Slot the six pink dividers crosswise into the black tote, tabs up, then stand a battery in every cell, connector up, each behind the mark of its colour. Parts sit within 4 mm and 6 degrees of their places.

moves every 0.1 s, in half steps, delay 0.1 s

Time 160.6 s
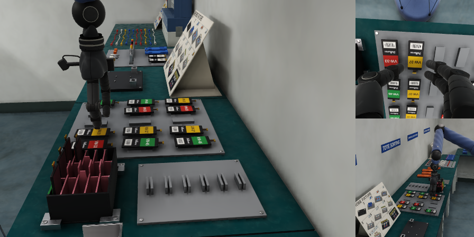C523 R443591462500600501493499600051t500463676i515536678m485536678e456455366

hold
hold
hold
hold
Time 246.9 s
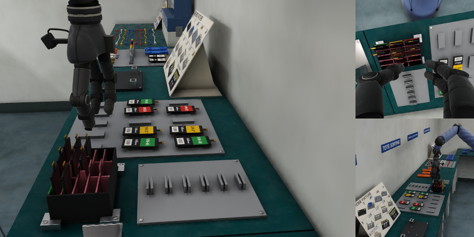C523 R452568413500600506510494599050t500462677i515535678m485536678e421457307

R470510551523476500500t500501500e492556461
R474514546523478500500e495568465
R479520537519484500500e497560472
R487524521511490499500
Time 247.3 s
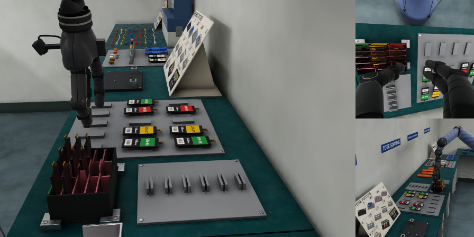C523 R448571422499598519496481598049t500463677i515535678m485535678e421464303

R493524508
R497518503
R497508501
R497502501
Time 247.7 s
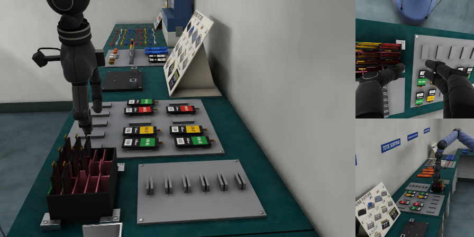C523 R446576425498597524492476597049t500463677i515535678m485535678e422469302

R497500501
R497500501
hold
hold
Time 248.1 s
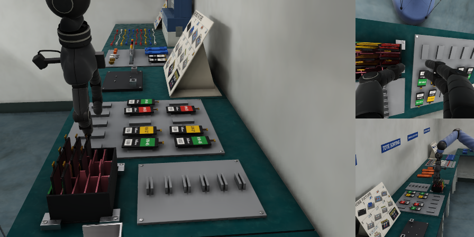C523 R446577425498597524492476597049t500464677i515535678m485535678e422470302

hold
hold
R497498501
hold
hold
R497500501
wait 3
R497498501
hold
hold
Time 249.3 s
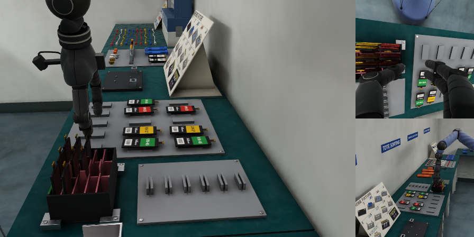C523 R446577425498597524492476597048t500464677i515535678m485535678e422470302

R497500501
R498500499
hold
Rt500498500
R496498499
hold
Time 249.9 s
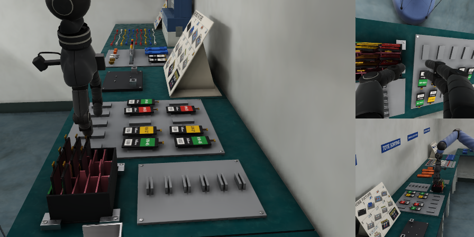C523 R446577424498597524492476597048t500464677i515535678m485535678e422470302

hold
Rt500498500
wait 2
R497496501
hold
R497494501
R497488501
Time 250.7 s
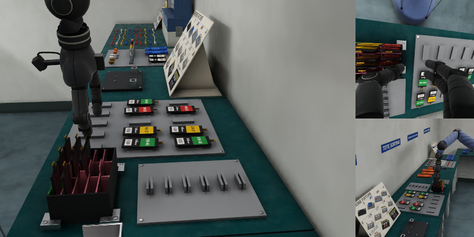C523 R446577424498597524492476597049t500463676i515535678m485535678e421470301

R497472501
R499460502499502502500i500501499m500501500
R505464504493508502500
R511476504487514500500i500501500
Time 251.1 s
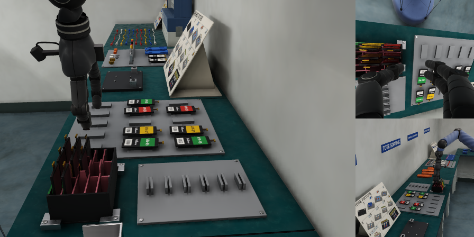C523 R447571424498597522494477597050t500463676i515535678m485535678e421467302

R518484504481518500500e528456548
R520486503478520501500e533450558
R520486503477522500500e536450563
R516488501478522501500e534458562
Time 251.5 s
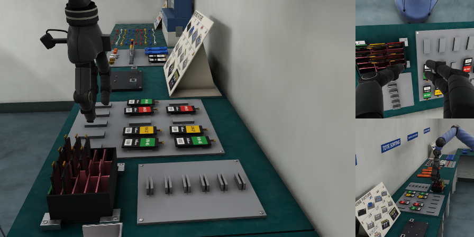C523 R451568424500599511507490599051t500463676i515536678m485536678e426459311

R510492501485514499500
hold
hold
R497498501500500500500
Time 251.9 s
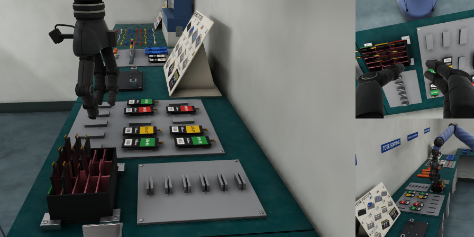C523 R453567423500600502515498599051t500463676i515536678m485536678e431453320

hold
hold
hold
hold
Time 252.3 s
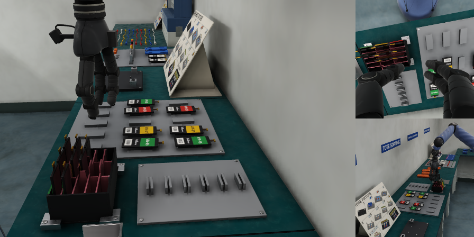C523 R453568424500600502515498599051t500463676i515536678m485536678e431453320

R490502486509490499500
R483506469517480499500t500503500i500497500m500498500
R476508458523476500500t500500501i500499500m500501500
R477510461523476500500t500503500i500497500m500498500
